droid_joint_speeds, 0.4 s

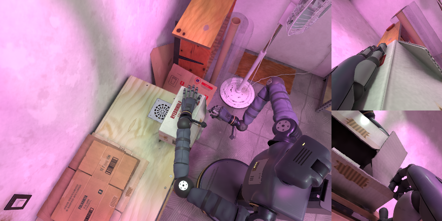R joints 45 67 -114 118 -77 -90 132, 431 -286 840, 91 2 -41, 41 0 91, 20, tips 16 19 106, 18 65 103, 7 43 74, -10 40 66, -22 39 60. L joints 80 2 -92 70 100 -22 -21, 546 -246 936, 10 -45 -89, -21 87 -46, 29, tips 54 -104 74, 26 -144 97, 5 -153 102, -18 -145 97, -41 -123 85. Torso joints 649. Base. Camera 438 310 2161, 17 -34 -93, -89 -45 0

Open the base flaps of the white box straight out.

[0.07, 0.07, -0.13, 0.13, 0.20, 0.15, -0.05, 0.79, 0.000, 0.000, 0.000, -0.004, 0.019, 0.011, 0.000, 0.000, 0.000, 0.000, 0.000, 0.000, 0.000, 0.000, 0.000, 0.00, 0.00, 0.00, 0.00, 0.00, 0.00, 0.01, 0.67, 0.000, 0.000, 0.000, 0.000, 0.000, 0.000, 0.000, 0.000, 0.000, 0.000, 0.000, 0.000, 0.002, -0.003, 0.000, 0.000, 0.000, 0.000, 0.002]
